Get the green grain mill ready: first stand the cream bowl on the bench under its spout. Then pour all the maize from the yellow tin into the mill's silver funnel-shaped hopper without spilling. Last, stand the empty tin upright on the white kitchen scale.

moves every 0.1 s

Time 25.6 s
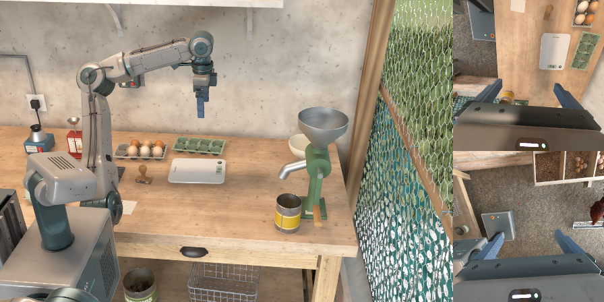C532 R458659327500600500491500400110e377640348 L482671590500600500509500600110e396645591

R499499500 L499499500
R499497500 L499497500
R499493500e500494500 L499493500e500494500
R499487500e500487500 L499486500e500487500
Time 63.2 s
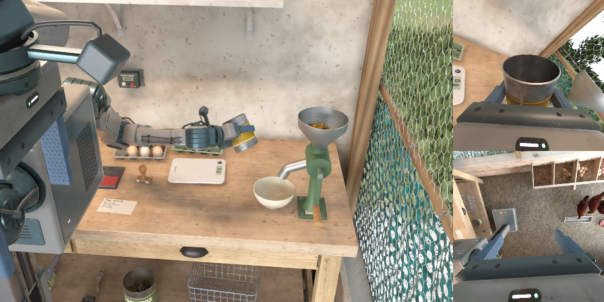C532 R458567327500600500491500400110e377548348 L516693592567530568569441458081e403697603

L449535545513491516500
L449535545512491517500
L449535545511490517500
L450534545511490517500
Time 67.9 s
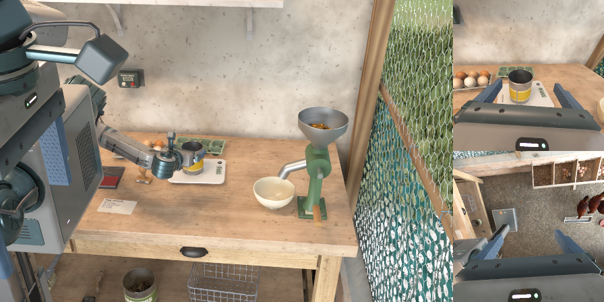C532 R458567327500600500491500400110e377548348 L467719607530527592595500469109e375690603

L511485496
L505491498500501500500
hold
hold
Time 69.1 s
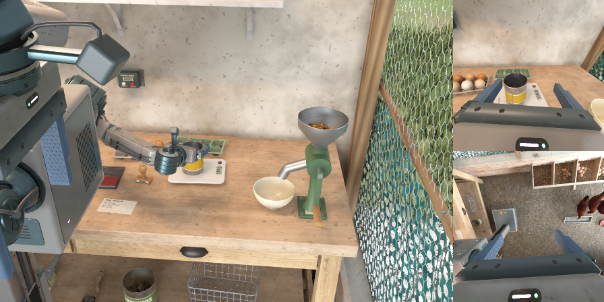C532 R458567327500600500491500400110e377548348 L471715606531527591595500467109e378690604

done
